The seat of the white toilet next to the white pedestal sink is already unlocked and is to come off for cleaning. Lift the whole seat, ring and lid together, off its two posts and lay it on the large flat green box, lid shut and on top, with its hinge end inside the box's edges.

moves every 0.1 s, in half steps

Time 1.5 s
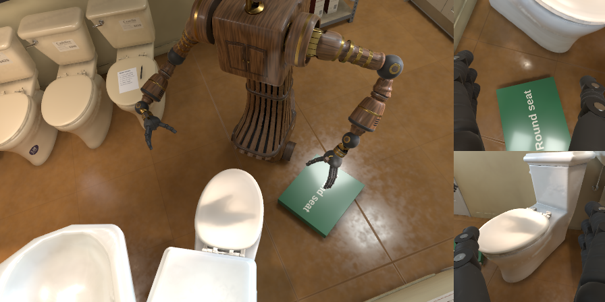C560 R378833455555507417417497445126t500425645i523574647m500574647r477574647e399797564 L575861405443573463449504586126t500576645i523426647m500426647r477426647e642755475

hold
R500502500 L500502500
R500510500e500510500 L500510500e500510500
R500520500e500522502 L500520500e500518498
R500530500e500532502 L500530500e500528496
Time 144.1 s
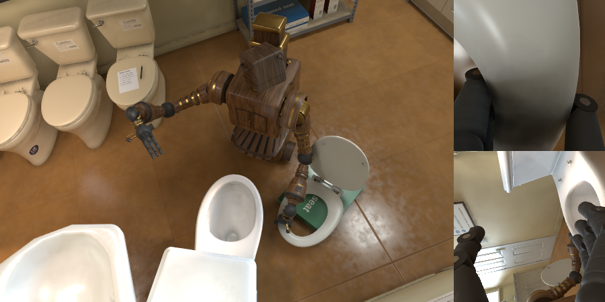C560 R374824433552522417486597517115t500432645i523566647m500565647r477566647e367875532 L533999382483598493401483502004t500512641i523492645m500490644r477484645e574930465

Li500501500m500507498
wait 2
Lt500492497i500501500m500504499r500505499
Lt500501500i500501500m500499500r500501500
Lt500501500i500499500m500498500r500498500
L498500498t500501500i500497500m500497500r500497500
Lt500502499i500496500m500497500r500497500
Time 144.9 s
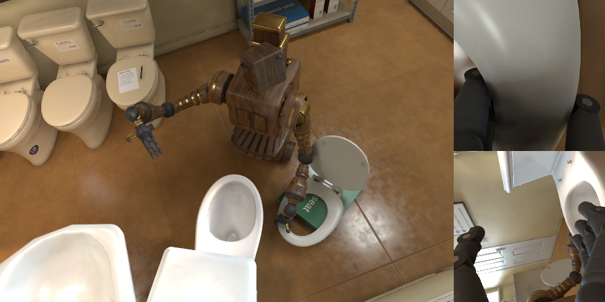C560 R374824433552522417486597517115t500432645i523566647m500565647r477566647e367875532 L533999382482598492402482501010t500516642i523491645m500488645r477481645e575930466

Li500497500m500497500
Li500498500r500499500
Li500498500
Lt500507501i500487500m500491501r500493500
Lt500511503i500484500m500490501r500491501
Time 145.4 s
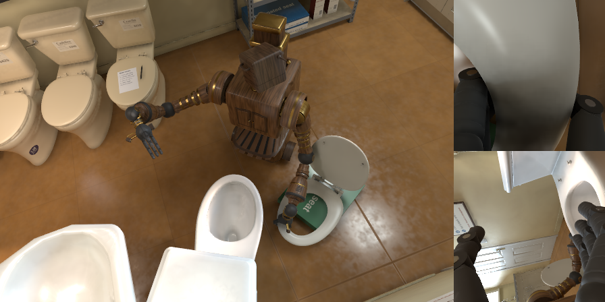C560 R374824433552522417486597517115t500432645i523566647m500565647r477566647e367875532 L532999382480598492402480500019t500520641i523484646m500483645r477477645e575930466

Lt500513503i500486500m500491501r500492501
Lt500512503i500495501m500495501r500499501
Lt500510502i500496501m500493501r500498501
Lt500503501
L500498500t500504500i500494500m500491500r500494500
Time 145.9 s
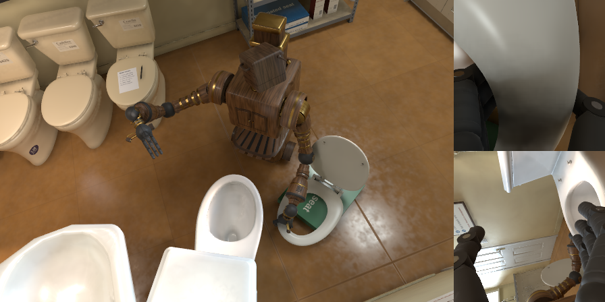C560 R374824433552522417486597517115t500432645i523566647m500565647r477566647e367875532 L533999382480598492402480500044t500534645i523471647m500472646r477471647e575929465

L500496500t500502500
L500496500t500506500i500492500m500491500r500492500
L500498500502500498500m500494500
L500496500t500507500i500493500m500493500r500493500
L500496502t500507500i500494500m500494500r500494500
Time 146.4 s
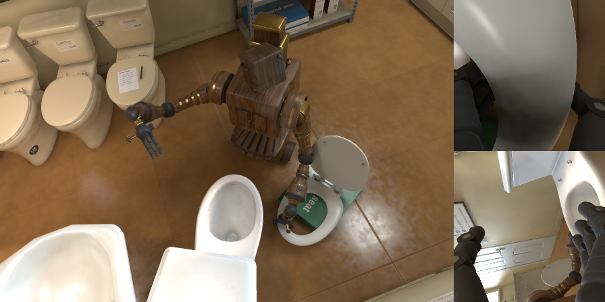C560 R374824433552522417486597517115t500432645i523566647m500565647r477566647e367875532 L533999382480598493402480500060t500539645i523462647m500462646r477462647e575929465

L502496502t500507500i500493500m500494500r500493500
L502496500502500498500t500507500i500493500m500493500r500493500
Lt500507500i500493500m500493500r500493500
L500498500t500508500i500493500m500493500r500493500
L500498502502500498500t500507500i500493500m500494500r500494500
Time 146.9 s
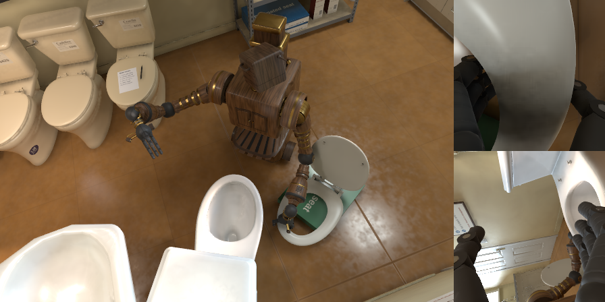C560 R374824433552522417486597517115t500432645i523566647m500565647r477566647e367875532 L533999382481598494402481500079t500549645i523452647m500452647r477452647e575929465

L500496502t500508500i500493500m500493500r500493500
L500496500t500507500i500494500m500494500r500494500
L500496500t500508500i500493500m500492500r500492500
L500496500502500498500m500495500r500495500
Lt500509500i500492500m500492500r500492500
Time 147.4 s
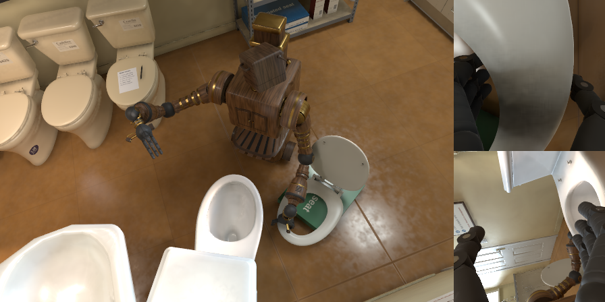C560 R374824433552522417486597517115t500432645i523566647m500565647r477566647e367875532 L533998382483598495402483500101t500560646i523441647m500441647r477441647e574929464

L500496500t500506500i500495500m500495500r500495500
L502496502t500510500i500492500m500492500r500492500
L502496502502500498500
Lt500504500
hold
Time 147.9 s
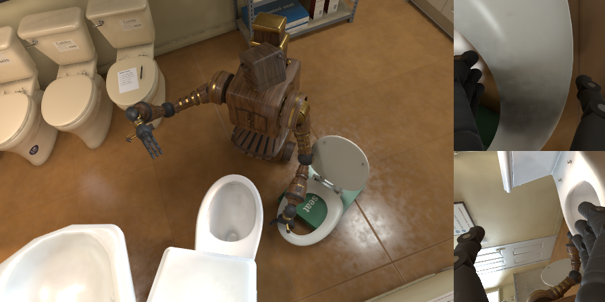C560 R374824433552522417486597517115t500432645i523566647m500565647r477566647e367875532 L533998383484599497401484499122t500571646i523431647m500431647r477431647e574929464

L500500500502500498500
hold
hold
hold
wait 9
L502502498
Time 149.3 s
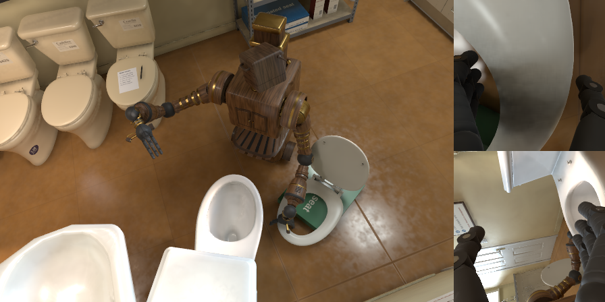C560 R374824433552522417486597517115t500432645i523566647m500565647r477566647e367875532 L533998383484599498401484499122t500571646i523431647m500431647r477431647e573929463

L504504498
hold
hold
hold
R500496500 L500496500
R500490500e500492500 L500490500e502492500
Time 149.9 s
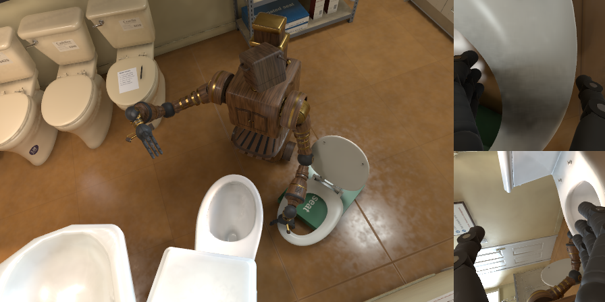C560 R374823433552522417486597517115t500432645i523566647m500565647r477566647e367875532 L534998382484599498401484499122t500571646i523431647m500431647r477431647e574929463

R502480500e500482502 L500482500e500482500
R502472502e500474502 L500472500e500474500
R500466500e500466502 L500466500e500466500
R500460500e500460500 L500458500e500460500
R500452500e500456496 L500452500e502458500
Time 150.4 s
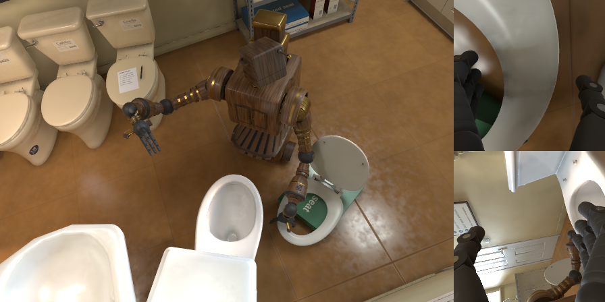C560 R374814433552522417485597517115t500432645i523566647m500565647r477566647e367867532 L534988382484599497401484499122t500571646i523431647m500431647r477431647e574921463

R500446500e499454492 L500446500e504458500
R500452500e500456496 L500454500e502458500
R502456500e500458500 L500458500e500458500
R500458500e500460502 L500458500e500458500
R500458502e500460502 L500458500e500458500
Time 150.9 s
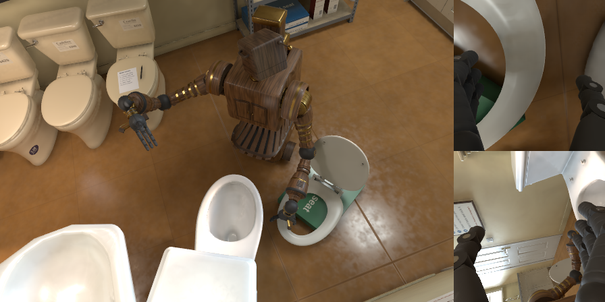C560 R374802433552522417486597517115t500432645i523566647m500565647r477566647e367854531 L534977382484599498401484499122t500571646i523431647m500431647r477431647e574909463

R500458500e500460502 L500458500e500460500
R500458500e500460500 L500456500e500458500
R502460500e500460502 L500460500e500458500
R502458500e500460502 L500460500e500460500
R500460500e500460502 L500460500e500460500
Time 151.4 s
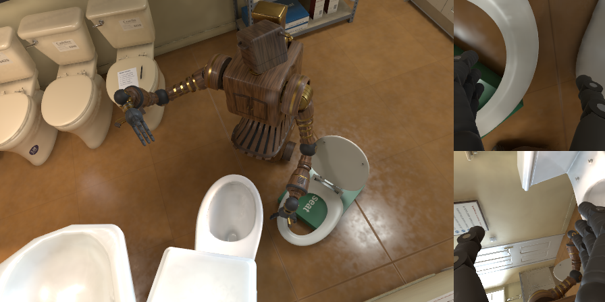C560 R374789433552522417486597517115t500432645i523566647m500565647r477566647e367843531 L534964382484599498401484499122t500571646i523431647m500431647r477431647e574897463

R500458500e500460500 L500458500e500460500
R500460502e500460502 L500460500e500460500
R500458500e500460500 L500458500e500460500
R500460500e500460500 L500460500e500460500
R500458500e500460500 L500460500e500460500
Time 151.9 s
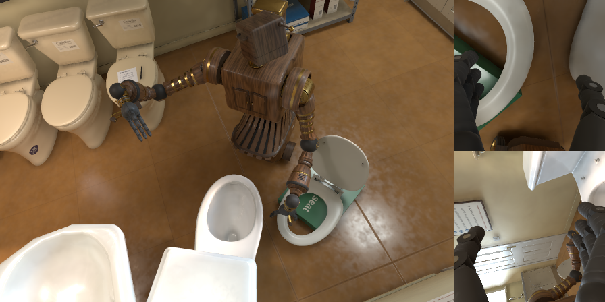C560 R374778433552522417486597517115t500432645i523566647m500565647r477566647e367832531 L534953382484599498401484499122t500571646i523431647m500431647r477431647e574886463

R500458500e500460500 L500458500e500460500
R500458500e500460500 L500458500e500460500
R500460500e500460502 L500458500e500460500
R502460502e500460504 L500460500e500460500
R502462502e500462504 L500462500e500460500
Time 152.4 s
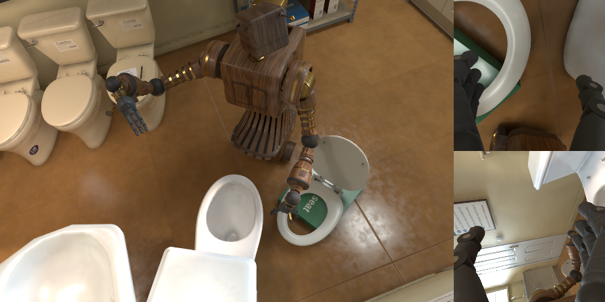C560 R374767433552522417486597517115t500432645i523566647m500565647r477566647e367820531 L534942382484599498401484499122t500571646i523431647m500431647r477431647e574875463

R500460500e500462502 L500462500e500460500
R500458500e500460500 L500460500e500460500
R500460500e500460500 L500460500e500460500
R500458500e500460500 L500458500e500460500
R500460500e500460502 L500460500e500460500
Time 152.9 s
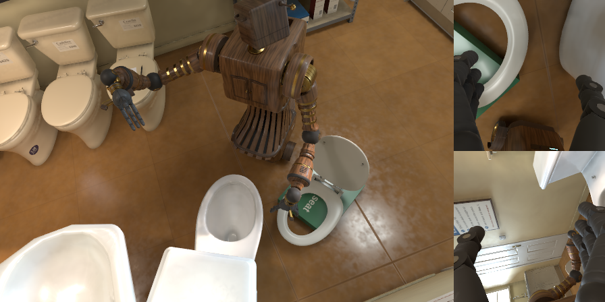C560 R374756433552522417486597517115t500432645i523566647m500565647r477566647e367809531 L534931382484599498401484499122t500571646i523431647m500431647r477431647e574863463

R500468500e501464508 L500468500e498460500
R500476500e501470510 L500476500e498466500
R500484500e499482506 L500484500e498480500
hold
hold
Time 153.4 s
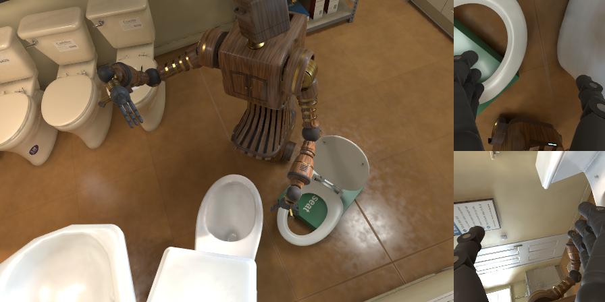C560 R374751433552522417486597517115t500432645i523566647m500565647r477566647e367802532 L534926382484599498401484499122t500571646i523431647m500431647r477431647e573856463

hold
R500494502 L500494500
R500486502e500488502 L500488500e502490500
R500480500e500480502 L502480500e502478500
R502472500e500472502 L502472500e500470500
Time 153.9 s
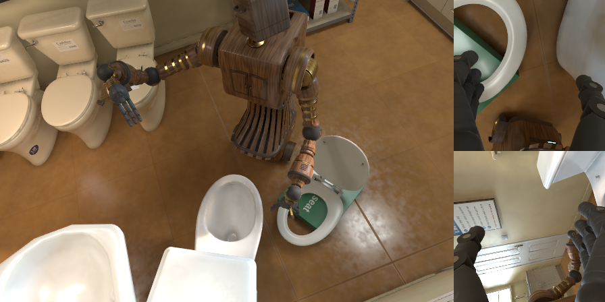C560 R374748433552522417486597517115t500432645i523566647m500565647r477566647e367800532 L534923382484599498401484499122t500571646i523431647m500431647r477431647e574854463

R502466500e500466502 L500466500e500466500
R500458500e500460500 L500458500e500462500
R500452500e500456496 L500450500e502460500
R500448502e499456492 L500448500e504458500
R500450502e499458494 L500452500e502460500
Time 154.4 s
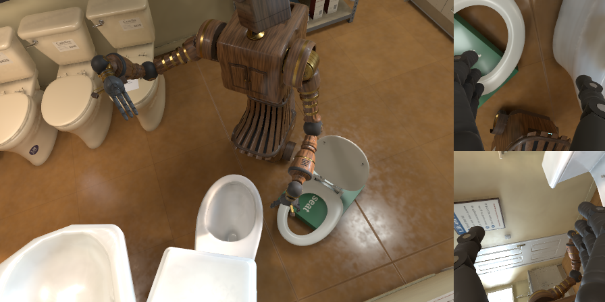C560 R374736433552522417485597517115t500432645i523566647m500565647r477566647e367789531 L534911382484599497401484499122t500571646i523431647m500431647r477431647e574843463

R500456500e500460498 L500458500e502462500
R502464500e500462502 L500462500e500460500
R502462500e500462504 L500462500e500460500
R500458500e500460500 L500460500e500460500
R500456500e500460498 L500458500e500460500
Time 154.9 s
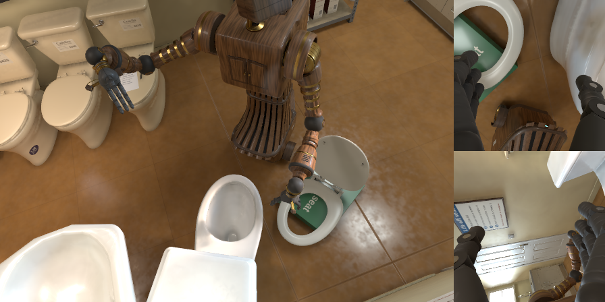C560 R374724433552522417486597517115t500432645i523566647m500565647r477566647e367778531 L534899382484599498401484499122t500571646i523431647m500431647r477431647e574832463

R500460500e500460502 L500460500e500460500
R500458500e500460502 L500458500e500460500
R502460502e500460502 L500458502e500460500
R502458502e500460500 L500458500e502460500
R500458500e500460500 L500460500e500460500
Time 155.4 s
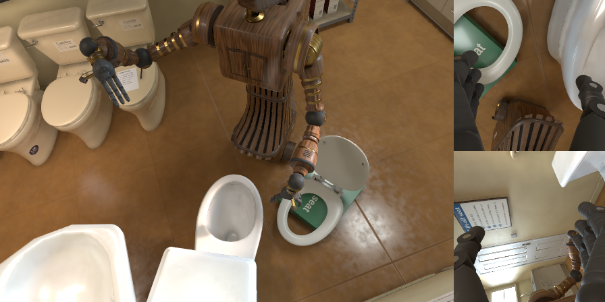C560 R374712433552522417485597517115t500432645i523566647m500565647r477566647e367766531 L534887382484599498401484499122t500571646i523431647m500431647r477431647e574821463

R500458500e500460500 L500458500e500458500
R500460500e500460502 L500460500e500460500
R500458500e500460500 L500458500e500460500
R500460500e500460502 L500460500e500460500
R502460500e500460504 L500460500e500460500
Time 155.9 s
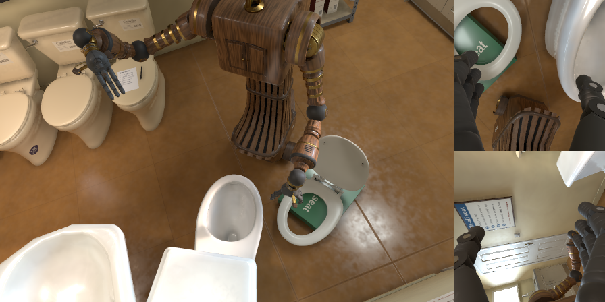C560 R374701433552522417486597517115t500432645i523566647m500565647r477566647e367755531 L534876382484599498401484499122t500571646i523431647m500431647r477431647e574809463

R502456502e500458500 L500456500e502460500
R500460502e500460502 L500460500e500460500
R500460500e500462502 L500462500e500460500
R500458500e500460500 L500458500e500460500
R500460500e500460500 L500458500e502460500
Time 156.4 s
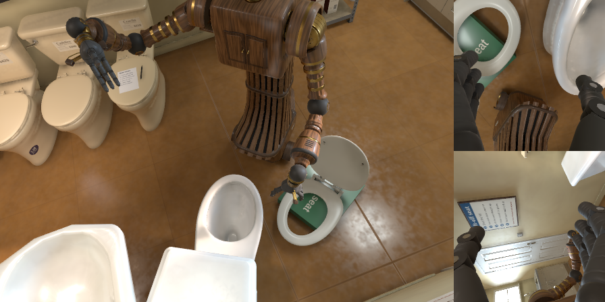C560 R374689433552522417486597517115t500432645i523566647m500565647r477566647e367743531 L534864382484599497401484499122t500571646i523431647m500431647r477431647e574798463

R500460500e500462502 L500460502e500460500
R500458500e500460500 L500460502e500460500
R500460500e500460502 L500460500e500460500
R502466500e499462506 L500466500e500460500
R502472502e501466512 L500474500e498462500
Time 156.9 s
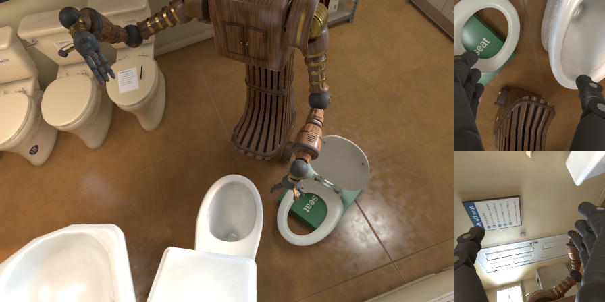C560 R374680433552522417486597517115t500432645i523566647m500565647r477566647e367732531 L534855382484599498401484499122t500571646i523431647m500431647r477431647e574787463

R500480502e499476508 L502482500e498474500
L500488500
hold
L500498500
R500496500
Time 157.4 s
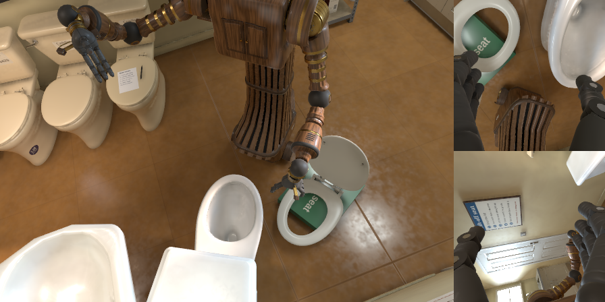C560 R374678433552522417486597517115t500432645i523566647m500565647r477566647e367729532 L534853382484599498401484499122t500571646i523431647m500431647r477431647e574783463

hold
hold
L521498508502496502500
L544500519506490503500
L561500527510486503500
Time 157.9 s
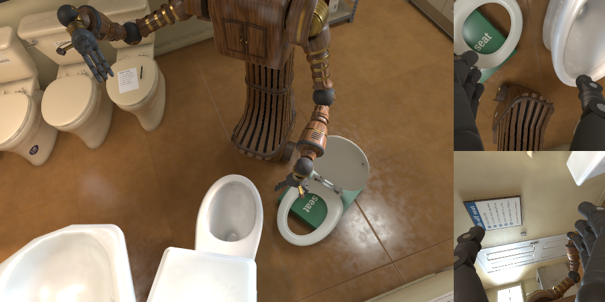C560 R374678433552522417486597517115t500432645i523566647m500565647r477566647e367729532 L539853384483599499401483495122t500571646i523431647m500431647r477431647e579783464

L575500533512482503500
L586500540514478504500
L592500543516476502500
L594498543516476502500
L595498545516474500500
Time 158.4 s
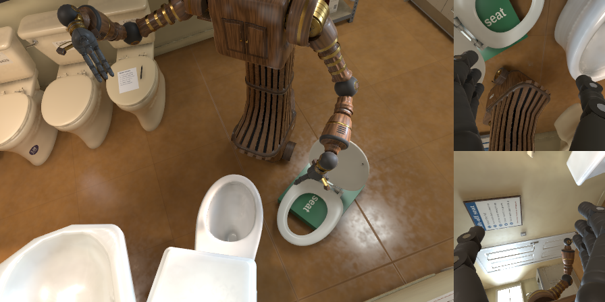C560 R374678433552522417486597517115t500432645i523566647m500565647r477566647e367729532 L565853397480598509406484470122t500571646i523431647m500431647r477431647e602775469

L595498545516472498500
L594498545516472498500
L594496545516470498500
L592496545519470496500
L588496544517470494500
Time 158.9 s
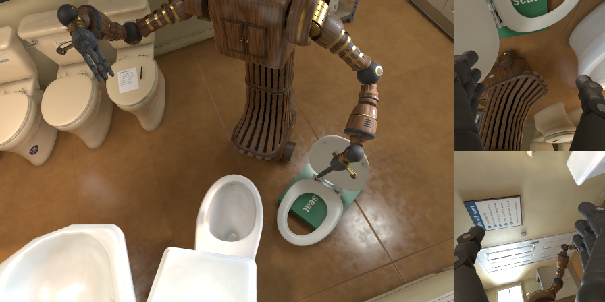C560 R374678433552522417486597517115t500432645i523566647m500565647r477566647e367729532 L591852409479596519419494442122t500571646i523431647m500431647r477431647e622759472

L584496542515468494500
L580496541515468494500
L576496541515468492500
L572496538515468492500
L570498538513468491500
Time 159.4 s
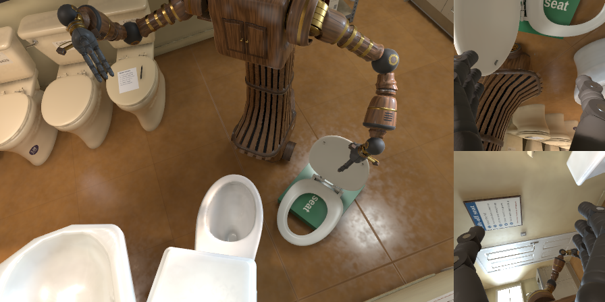C560 R374678433552522417486597517115t500432645i523566647m500565647r477566647e367729532 L613851421479594526441509420122t500571646i523431647m500431647r477431647e633745473

L568498538511468489500
L566498538511468489500
L562500537509466491500
L558504537509466491500
L554506536507466491500
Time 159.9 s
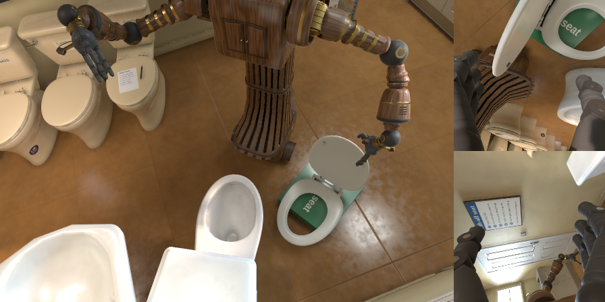C560 R374678433552522417486597517115t500432645i523566647m500565647r477566647e367729532 L629851430479594528468520408122t500571646i523431647m500431647r477431647e638735474

L552508536505466491500
L548510536505466491500
L544512537503466492500
L540514537501466492500
L536516536501466492500
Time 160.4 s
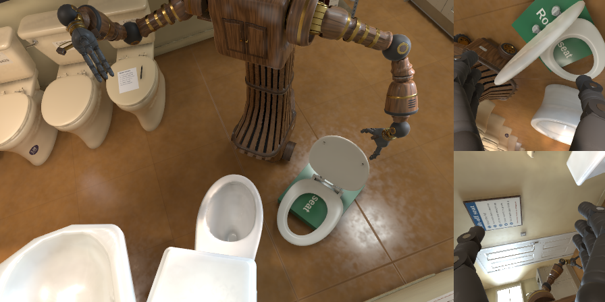C560 R374677433552522417486597517115t500432645i523566647m500565647r477566647e367729532 L643855441478595523505525403122t500571646i523431647m500431647r477431647e640732477

L532518536501464492500
L530520538499464494500
L524524539497466494500
L520526538497466494500
L516528540494464495500
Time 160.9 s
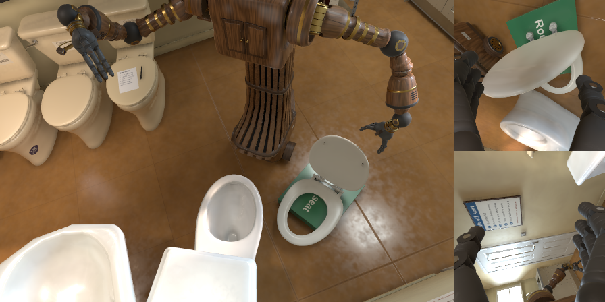C560 R374677433552522417486597517115t500432645i523566647m500565647r477566647e367729532 L649861450477596515536522410122t500571646i523431647m500431647r477431647e641734485

L509532543493464495500
L499540548490466497500
L488544549488468497500
L474546549486470496500
L460546548482472496500
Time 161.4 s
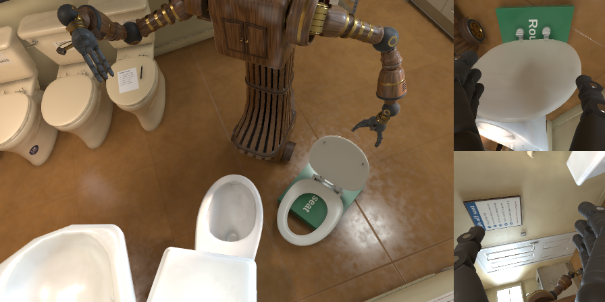C560 R374677433552522417485597517115t500432645i523566647m500565647r477566647e367729532 L646874464479598495566511426122t500571646i523431647m500431647r477431647e638740498

L455538541482478496500
L456526531484482496500
L463516520486486496500
L473510511490490499500
L485504506496494500500
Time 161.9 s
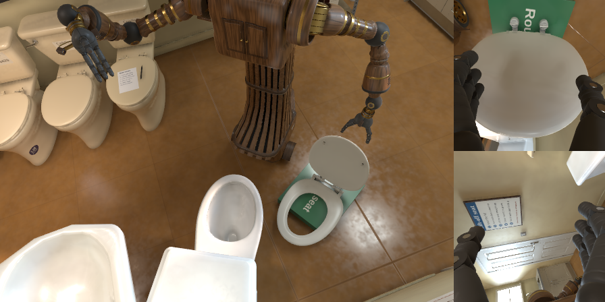C560 R374677433552522417486597517115t500432645i523566647m500565647r477566647e367729532 L637879470483597481576500435122t500571646i523431647m500431647r477431647e633744511

hold
hold
hold
R500500500 L500502500
R500506500 L500506500
R500514500e500514502 L500514500e500514500
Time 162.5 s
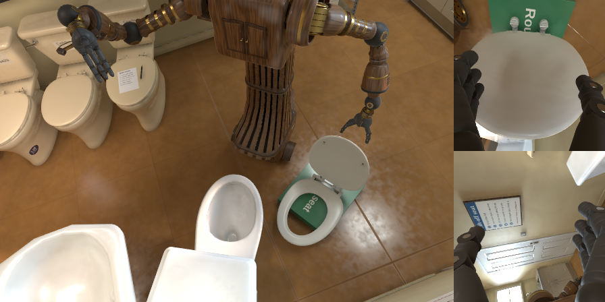C560 R374678433552522417486597517115t500432645i523566647m500565647r477566647e367730532 L636880471483597480577500436122t500571646i523431647m500431647r477431647e633744511

R500520502e500524500 L500522500e502522500
R500528500e500530498 L500528500e504528500
R500534500e500536500 L502532500e502532500
R500540500e500540502 L502540500e500540500
R500544500e499542506 L500546500e496548502
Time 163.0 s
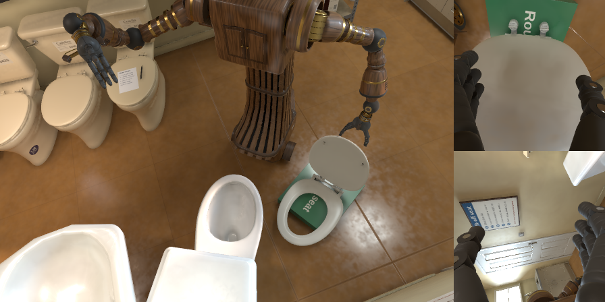C560 R374687433552522417486597517115t500432645i523566647m500565647r477566647e367738533 L637889471483597480577500436122t500571646i523431647m500431647r477431647e633753511

R500546500e501542508 L498546500e494548501
R500540502e500540504 L500540500e498542502
R500540502e500540502 L502540500e500540500
R502540500e500542500 L500540500e500540500
R502540500e500540498 L500540500e500540500
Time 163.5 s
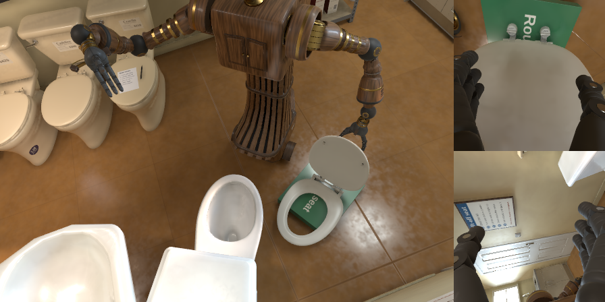C560 R374698433552522417485597517115t500432645i523566647m500565647r477566647e367750534 L637900471483597480577500436122t500571646i523431647m500431647r477431647e632766512

R500538500e500540500 L500540500e500540500
R500540500e500540502 L500540500e498542500
R500538500e500538500 L500538500e500538500
R500536500e500538498 L500536500e502536500
R500536500e500538498 L500536500e502536500
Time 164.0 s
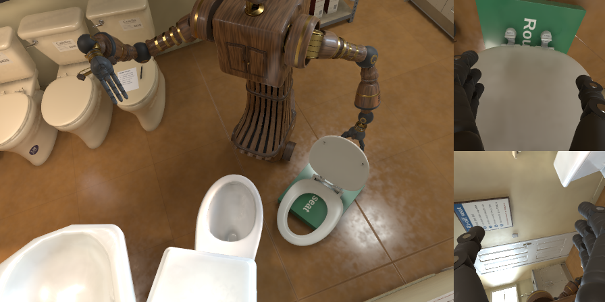C560 R374710433552522417486597517115t500432645i523566647m500565647r477566647e367761534 L636913470483597480577500436122t500571646i523431647m500431647r477431647e632777511

R500536500e500538500 L502536500e502536500
R500536500e500538500 L502536500e502536500
R500536500e500538500 L500536500e502536500
R500536500e500538500 L500536500e500538502
R500536500e500538502 L500538500e500538502
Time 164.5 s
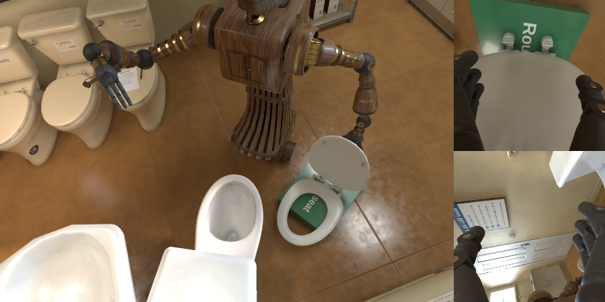C560 R374720433552522417486597517115t500432645i523566647m500565647r477566647e367771533 L637922470483597480577500436122t500571646i523431647m500431647r477431647e632787511

R500538502e500538502 L500538500e500538502
R500538502e500540500 L500536500e502536500
R500540500e500540500 L500538500e500540502
R500538500e500540500 L500540500e498540502
R502538500e500540500 L500540500e498540502
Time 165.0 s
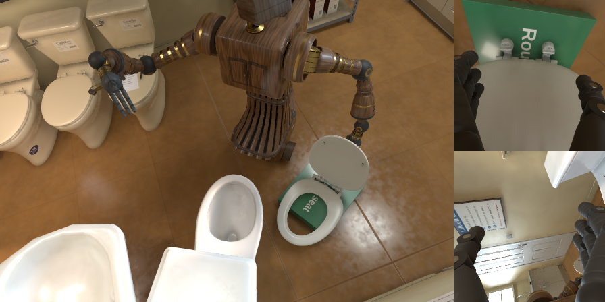C560 R374731433552522417486597517115t500432645i523566647m500565647r477566647e367782534 L637933470483597480577500436122t500571646i523431647m500431647r477431647e632798511

R502536500e500540500 L500538502e502538502
R500538500e500540500 L500538500e502538502
R500540500e500540500 L500538500e500538500
R500540500e500540500 L500538500e500538500
R500536500e500538500 L500536500e502538500
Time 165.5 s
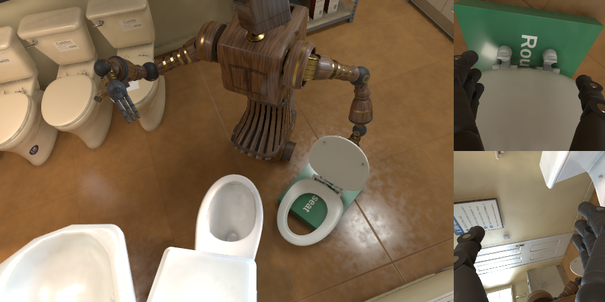C560 R374743433552522417486597517115t500432645i523566647m500565647r477566647e367794534 L636945471483597480577500436122t500571646i523431647m500431647r477431647e632809512

R500536500e500538500 L500538500e500538500
R500538500e500538502 L500540500e500540500
R500538500e500538500 L500538500e500538500
R500536502e500538500 L500536500e502536500
R500538502e500540500 L500538500e502538500
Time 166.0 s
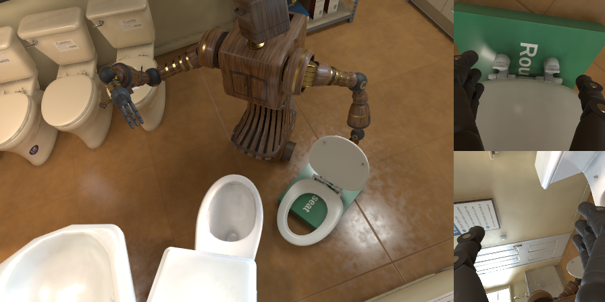C560 R374754433552522417486597517115t500432645i523566647m500565647r477566647e367804534 L636956471483597480577500436122t500571646i523431647m500431647r477431647e632820512

R500536500e500540498 L500536500e504536500
R500530500e501538494 L500530500e506530501
R500524500e499532492 L500524500e508524501
R500516500e500522496 L500516500e504516500
R500508500e500510500 L502510500e500510500
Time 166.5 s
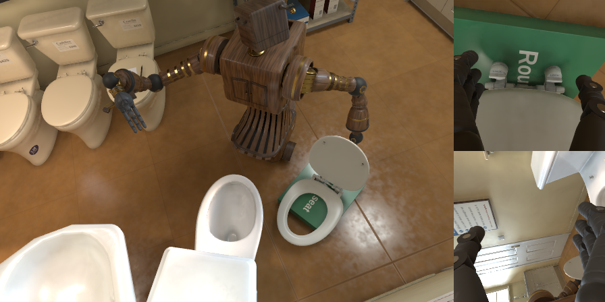C560 R374761433552522417486597517115t500432645i523566647m500565647r477566647e367813532 L636963471483597480577500436122t500571646i523431647m500431647r477431647e633827511

hold
hold
hold
L491504493
L481510486
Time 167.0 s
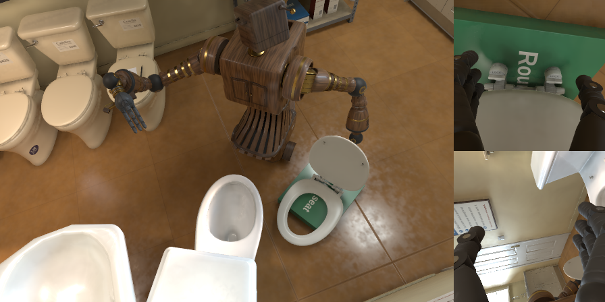C560 R374762433552522417486597517115t500432645i523566647m500565647r477566647e367813532 L636964470483597480577500436122t500571646i523431647m500431647r477431647e633828511

L478514479
L476516477
L475520475
L473522473
L475524473
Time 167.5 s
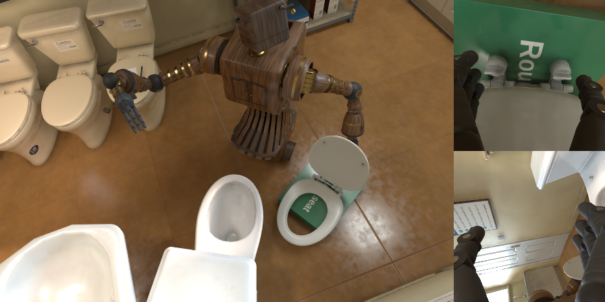C560 R374762433552522417486597517115t500432645i523566647m500565647r477566647e367814532 L629969463483597480577500436122t500571646i523431647m500431647r477431647e629835510

L479524475
L480524480
L484522480498500500500
L488520485
L489518487
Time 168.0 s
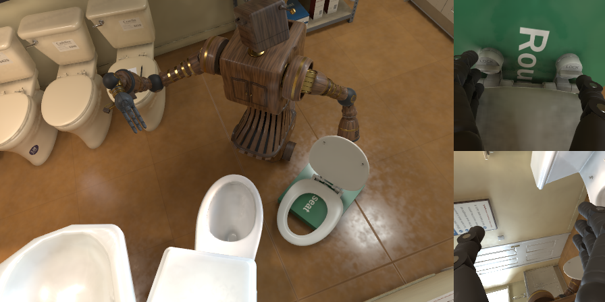C560 R374762433552522417486597517115t500432645i523566647m500565647r477566647e367814532 L624976458483596479577500436122t500571646i523431647m500431647r477431647e623843507

L491514489
L495510493
L496506496
hold
hold
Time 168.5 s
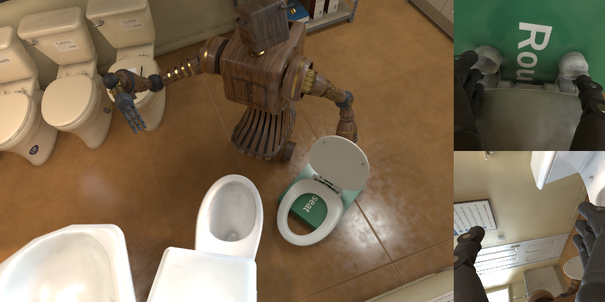C560 R374762433552522417486597517115t500432645i523566647m500565647r477566647e367814532 L622978456483596480577500436122t500571646i523431647m500431647r477431647e621846506

hold
L502504500
L502508500
L500510500
L500512500
L500512500
